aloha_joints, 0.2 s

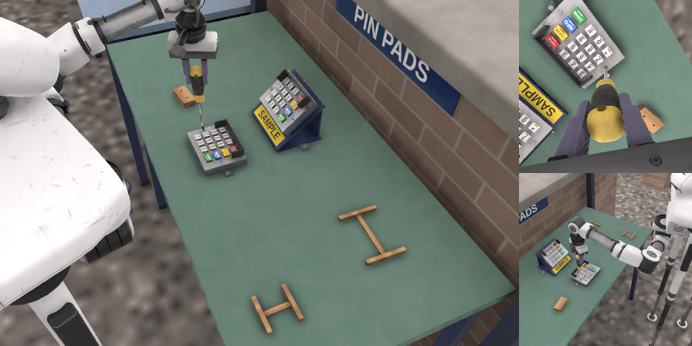R joints -82 105 75 96 -107 -102 117, 666 258 200, 1 0 -100, -70 71 -1, 31. Torso joints 630. Base. Camera 99 -559 913, 47 49 -73, 73 -69 1
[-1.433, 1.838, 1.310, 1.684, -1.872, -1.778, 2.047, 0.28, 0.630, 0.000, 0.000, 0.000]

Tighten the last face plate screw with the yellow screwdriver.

[-1.424, 1.802, 1.284, 1.690, -1.835, -1.809, 2.594, 0.19, 0.631, 0.000, 0.000, 0.000]
